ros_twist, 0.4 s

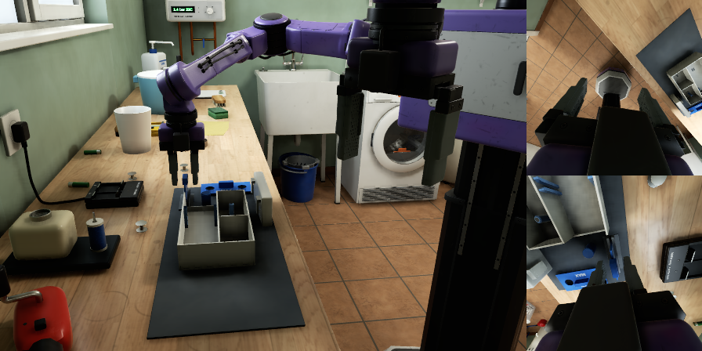R 498 -460 925, 0 0 -100, 81 -58 0, 34. L 575 82 1130, 0 0 -100, 0 -100 0, 94. Camera 967 309 1279, -63 -68 -37, -74 68 0

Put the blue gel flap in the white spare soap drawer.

right_twist: {linear: {x: -0.001, y: -0.001, z: -0.001}, angular: {x: 0.00, y: 0.00, z: 0.00}}
right_gripper: {position: 0.000}
left_twist: {linear: {x: 0.000, y: 0.000, z: 0.000}, angular: {x: 0.00, y: 0.00, z: 0.00}}
left_gripper: {position: 0.094}
